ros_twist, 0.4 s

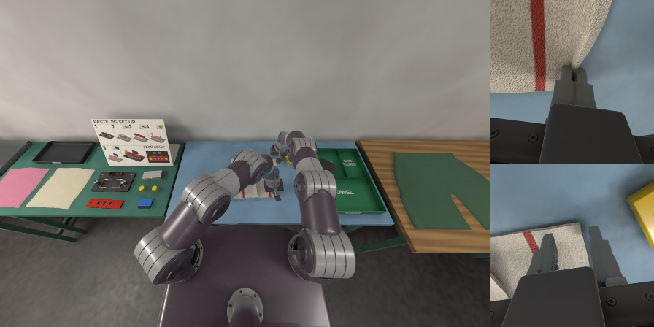R 627 -191 38, 15 7 -99, -2 -100 -7, 38. L 399 -173 19, 0 -25 -97, -2 -97 25, 4. Base. Head 0 56. Camera 15 -2 878, 56 0 -83, 0 -100 0

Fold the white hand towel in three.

right_twist: {linear: {x: 0.001, y: 0.003, z: -0.060}, angular: {x: 0.00, y: 0.01, z: 0.00}}
right_gripper: {position: 0.029}
left_twist: {linear: {x: 0.000, y: 0.003, z: 0.006}, angular: {x: -0.17, y: 0.01, z: 0.00}}
left_gripper: {position: 0.000}
cmd_vel: {linear: {x: 0.000, y: 0.000}, angular: {z: 0.000}}
head: {pan: 0.00, tilt: 0.00}
